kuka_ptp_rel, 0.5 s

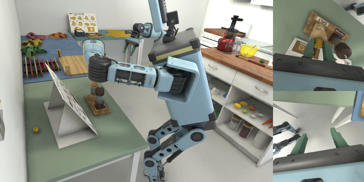R joints 142 87 -98 127 -69 75 -19, 404 -324 241, 25 42 -87, 86 -51 0, 66. L joints 122 18 -89 87 -85 92 126, 526 51 171, 0 -1 -100, -83 55 0, 24. Torso joints 403. Base. Camera 129 1024 678, 11 -87 -49, -98 -18 11

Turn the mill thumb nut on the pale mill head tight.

R: PTP_REL {A1 -0.14, A2 -0.02, A3 -0.12, A4 -0.03, A5 -0.09, A6 -0.13, A7 -0.06}
L: PTP_REL {A1 -0.81, A2 -0.01, A3 0.68, A4 0.10, A5 -0.90, A6 0.40, A7 -63.36}
L: GRIP(0.0)
